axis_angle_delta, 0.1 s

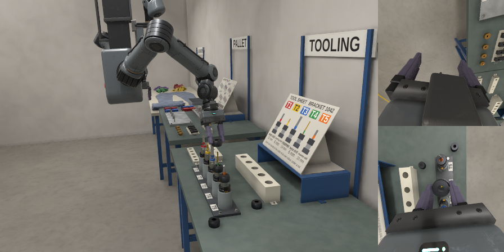R 365 -516 1077, 4 -42 -90, -100 -10 0, 40. L 100 581 1108, 0 0 -100, 91 -41 0, 94. Base. Camera 69 -1671 1446, 15 96 -25, 98 -17 -5

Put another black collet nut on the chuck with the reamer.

right position: 0.3 5.1 0.6; rotation: 0.92 0.26 -0.29 0.3; gripper: 0.0
left position: 0.0 0.0 0.0; rotation: -0.44 -0.89 -0.14 0.1
base: 0.0 0.0 0.0
